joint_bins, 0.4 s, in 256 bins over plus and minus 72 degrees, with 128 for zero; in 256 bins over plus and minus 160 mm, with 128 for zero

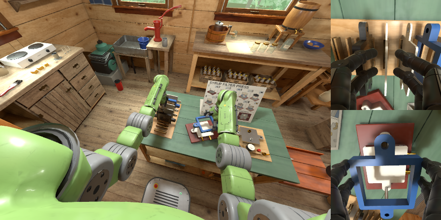R joints 0 6 62 31 138 122 -67, 578 -196 143, 0 1 -100, -91 -42 0, 114, tips 18 -66 148, 18 64 148, -18 64 148, -18 -65 148. L joints -2 25 39 32 40 -119 -141, 630 174 137, 0 0 -100, 100 -6 0, 28, tips 18 22 146, 18 -22 146, -18 -22 146, -18 22 146. Torso joints 797. Base. Camera 107 18 835, 58 14 -80, 24 -97 0

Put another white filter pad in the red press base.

128 128 125 128 129 125 130 200 128 128 128 128 128 128 128 128 128 128 128 128 128 128 125 128 126 131 126 55 128 128 128 128 128 128 128 128 128 128 128 128 128 128 128 128
